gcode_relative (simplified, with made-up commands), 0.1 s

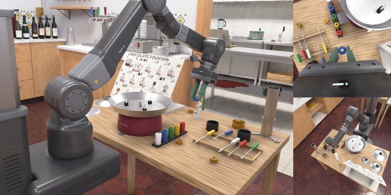R 588 -144 907, -36 8 -93, 22 97 0, 26. Base. Camera -366 -697 1219, 72 63 -29, 67 -75 3

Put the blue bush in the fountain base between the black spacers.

G91 G1 X-15.5 Y16.0 Z6.1 A0.0 B0.0 C1.8 S0.0
